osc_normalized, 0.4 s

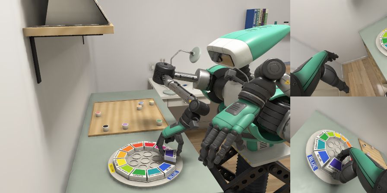R 387 64 60, 0 0 -100, 95 -33 0, 40, tips 15 18 124, 24 73 126, 7 74 125, -10 43 56, -22 41 51. L 336 387 256, 0 0 -100, -96 -29 0, 96, tips 15 12 123, 21 -106 124, 4 -106 125, -13 -107 122, -28 -104 102. Base. Camera 586 853 570, -12 -94 -32, -99 14 -2

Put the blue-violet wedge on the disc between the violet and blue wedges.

[-0.003, 0.009, -0.009, 0.000, 0.000, 0.000, 0.48, 0.000, 0.000, 0.000, 0.000, 0.000, 0.000, 0.000, 0.000, 0.000, 0.000, 0.000, 0.000, 0.000, 0.000, 0.000, 0.000, 0.000, 0.000, 0.000, 0.000, 0.000, -1.00, 0.000, 0.000, 0.000, 0.000, 0.000, 0.000, 0.000, 0.000, 0.000, 0.000, 0.000, 0.000, 0.000, 0.000, 0.000, 0.000, 0.000, 0.000]
